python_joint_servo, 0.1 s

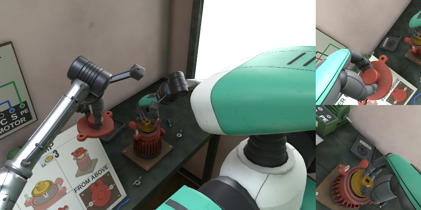R joints 77 49 -66 122 -129 82 -125, 497 -100 939, 0 -1 -100, 98 21 -1, 17, tips 15 32 124, 24 64 126, 6 62 125, -10 42 56, -22 42 51. L joints 119 60 -76 124 88 -85 49, 436 137 1128, 1 0 -100, -95 30 -1, 31, tips 15 -25 124, 24 -71 126, 5 -70 125, -10 -43 56, -22 -42 51. Torso joints 219. Base. Camera -48 386 1584, 57 -55 -61, -69 -72 2
right.servo_j([1.339, 0.856, -1.157, 2.128, -2.259, 1.435, -2.176])
right.gripper.move(0.017)
right.move_thumb(0.015, 0.032, 0.124)
right.move_index(0.024, 0.064, 0.126)
right.move_middle(0.006, 0.062, 0.125)
right.move_ring(-0.010, 0.042, 0.056)
right.move_little(-0.022, 0.042, 0.051)
left.servo_j([2.085, 1.049, -1.330, 2.171, 1.542, -1.491, 0.855])
left.gripper.move(0.031)
left.move_thumb(0.015, -0.025, 0.124)
left.move_index(0.024, -0.071, 0.126)
left.move_middle(0.005, -0.070, 0.125)
left.move_ring(-0.010, -0.043, 0.056)
left.move_little(-0.022, -0.042, 0.051)
torso.move(0.219)
base.move(0.000, 0.000, 0.000)

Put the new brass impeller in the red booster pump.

right.servo_j([1.332, 0.861, -1.160, 2.134, -2.266, 1.429, -2.173])
right.gripper.move(0.002)
right.move_thumb(0.017, 0.046, 0.119)
right.move_index(0.022, 0.056, 0.123)
right.move_middle(0.006, 0.056, 0.122)
right.move_ring(-0.010, 0.043, 0.056)
right.move_little(-0.022, 0.042, 0.050)
left.servo_j([2.088, 1.048, -1.328, 2.170, 1.545, -1.494, 0.855])
left.gripper.move(0.016)
left.move_thumb(0.018, -0.058, 0.111)
left.move_index(0.021, -0.053, 0.120)
left.move_middle(0.006, -0.055, 0.119)
left.move_ring(-0.010, -0.044, 0.055)
left.move_little(-0.021, -0.041, 0.051)
